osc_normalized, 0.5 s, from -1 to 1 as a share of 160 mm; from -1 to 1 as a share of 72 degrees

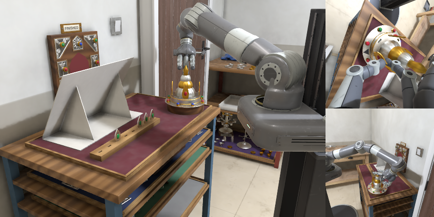R 317 -538 148, 2 50 -87, 5 87 50, 0, tips 0 3 168, 30 126 155, 0 22 180, -30 127 155. Base. Camera 409 871 486, 2 -94 -34, -100 -2 0

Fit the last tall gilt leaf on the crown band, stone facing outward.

[0.001, -0.002, -0.055, 0.000, 0.000, 0.000, 1.00, 0.000, 0.000, 0.000, 0.000, 0.000, 0.000, 0.000, 0.000, 0.000, 0.000, 0.000, 0.000, 0.000, 0.000, 0.000]
